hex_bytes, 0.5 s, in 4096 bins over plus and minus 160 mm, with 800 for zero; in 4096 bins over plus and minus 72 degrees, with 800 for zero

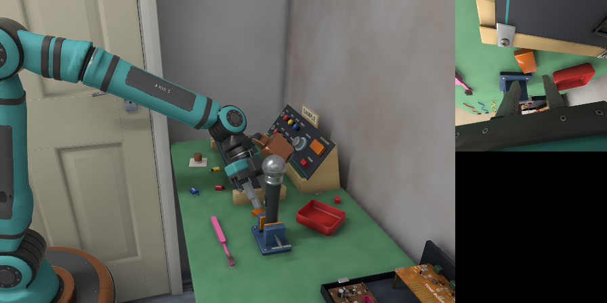R 88 518 769, 42 77 -49, 76 0 65, 38. Camera 571, 0 44 90, 100 1 0

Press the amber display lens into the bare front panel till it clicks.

8DF802914800800800A78
